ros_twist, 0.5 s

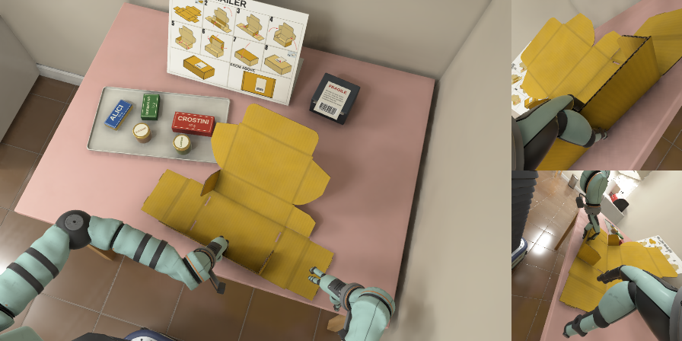R 514 -387 892, -1 -3 -100, 40 91 -3, 81, tips 22 -6 105, 18 91 104, 3 99 103. L 506 -87 794, -2 0 -100, -100 4 2, 0, tips 12 -34 104, 18 -43 104, 3 -44 103. Base. Camera 297 -293 2080, 35 16 -93, 41 -91 0

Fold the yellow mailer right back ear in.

right_twist: {linear: {x: 0.000, y: 0.000, z: 0.000}, angular: {x: 0.00, y: 0.00, z: 0.00}}
right_gripper: {position: 0.044}
right_thumb: {thumb_x: 0.007, thumb_y: 0.111, thumb_z: -0.035}
right_index: {index_x: 0.004, index_y: 0.016, index_z: -0.009}
right_middle: {middle_x: 0.000, middle_y: 0.028, middle_z: -0.017}
left_twist: {linear: {x: 0.000, y: 0.000, z: 0.000}, angular: {x: 0.00, y: 0.00, z: 0.00}}
left_gripper: {position: 0.000}
left_thumb: {thumb_x: 0.000, thumb_y: 0.000, thumb_z: 0.000}
left_index: {index_x: 0.000, index_y: 0.000, index_z: 0.000}
left_middle: {middle_x: 0.000, middle_y: 0.000, middle_z: 0.000}
cmd_vel: {linear: {x: 0.000, y: 0.000}, angular: {z: 0.000}}
